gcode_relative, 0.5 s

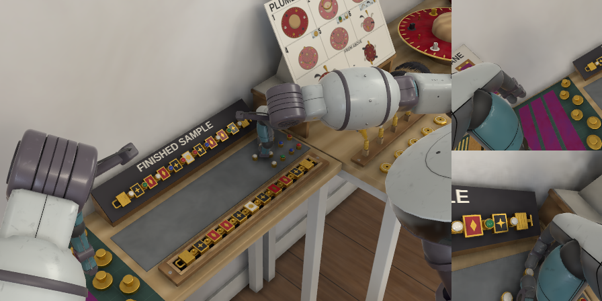R 777 -311 781, 9 8 -99, 67 -74 0, 2, tips 24 41 133, 27 72 135, 9 54 93. L 641 322 1079, 0 0 -100, -100 0 0, 119, tips 22 14 152, 30 -130 154, 6 -130 154. Base. Camera 72 514 1689, 55 -53 -64, -73 -69 -5

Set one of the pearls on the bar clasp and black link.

T1 G91 G1 X0.0 Y-0.2 Z13.7 A0.0 B0.0 C0.0 S0.0
T1 M100 (thumb) 0.4 5.8 -2.1
T1 M100 (index) 1.2 -5.0 -2.3
T1 M100 (middle) 0.9 0.1 -6.8
